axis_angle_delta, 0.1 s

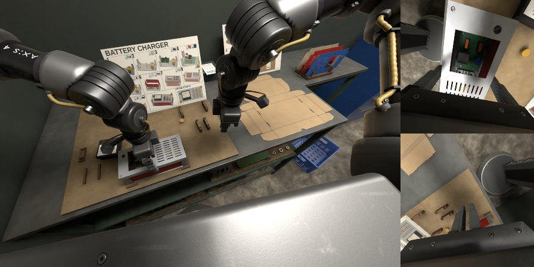R 390 -148 168, 0 0 -100, -98 19 0, 9. L 372 115 95, 1 0 -100, 99 15 0, 106. Base. Head -11 55. Camera 121 -14 544, 56 -11 -82, -19 -98 0

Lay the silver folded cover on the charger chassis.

right position: 0.0 0.0 0.0; gripper: 1.0
left position: -0.1 -0.1 -0.3; rotation: -0.46 -0.83 -0.31 0.1; gripper: 9.6
base: 0.0 0.0 0.0
